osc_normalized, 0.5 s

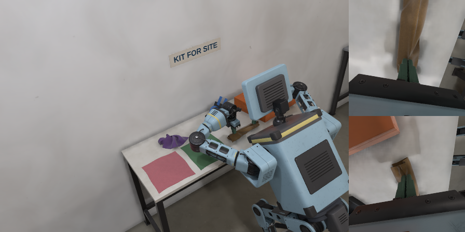R 456 -87 47, 0 12 -99, -100 2 1, 2. L 457 87 49, 0 -18 -98, -100 3 -1, 2. Base. Camera -668 1016 1213, 75 -34 -56, -49 -86 -13

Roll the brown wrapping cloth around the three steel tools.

[-0.122, 0.001, 0.030, 0.000, 0.000, 0.000, 1.00, -0.096, 0.003, 0.027, 0.000, 0.000, 0.000, 1.00, 0.000, 0.000, 0.000]
